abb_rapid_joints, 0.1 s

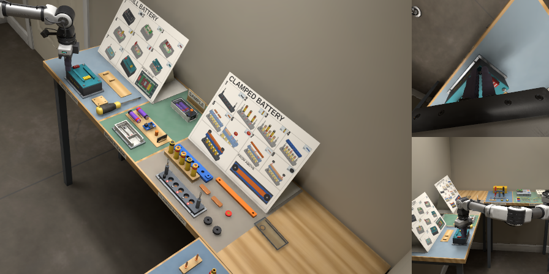R joints -54 100 91 92 -100 -88 0, 783 76 63, 0 0 -100, 61 79 0, 8. Torso joints 566. Base. Camera 144 -1223 1111, 56 46 -69, 74 -65 17
MoveAbsJ [-54.3,100.2,91.2,91.9,-100.4,-88.4,0.3], vmax, fine, tool0;
g_MoveTo 7.6;
Set_torso [566.2];
Set_base [0.0,0.0,0.0];

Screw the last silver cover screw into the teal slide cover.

MoveAbsJ [-54.3,98.9,89.8,91.8,-99.0,-89.9,27.5], vmax, fine, tool0;
g_MoveTo 0.0;
Set_base [0.1,0.1,0.0];
